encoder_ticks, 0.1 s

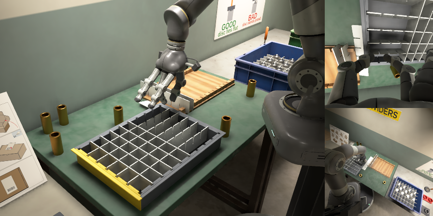R joints 32 14 8 124 -2 46 -96, 470 -144 977, 9 12 -99, 61 78 15, 24, tips 0 -25 176, 30 124 157, 0 23 178, -30 125 157. Torso joints 767. Base. Camera 433 822 1501, 5 -86 -51, -100 -7 2
2417,2210,2143,3463,2023,2576,954,24,0,-25,176,30,124,157,0,23,178,-30,125,157,767,0,0,2048

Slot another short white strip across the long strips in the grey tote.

2473,2234,2125,3427,2024,2600,868,24,0,-25,176,30,124,157,0,23,178,-30,125,156,767,0,0,2048
